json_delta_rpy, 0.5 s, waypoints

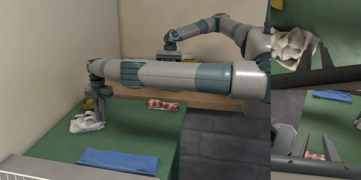R 480 -230 178, 0 71 -71, 100 0 0, 40. L 752 -6 53, 0 1 -100, -100 10 0, 22. Base. Camera 241 1066 694, 27 -88 -39, -96 -28 -4

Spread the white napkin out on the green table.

{"right": {"position": {"x": 0.0, "y": -0.1, "z": 0.0}}, "left": {"position": {"x": 5.6, "y": -2.4, "z": -9.7}, "rotation": {"roll": 0.0, "pitch": 0.3, "yaw": -33.7}}, "base": {"forward": 0.1, "left": -0.2, "turn_left": 0.0}}
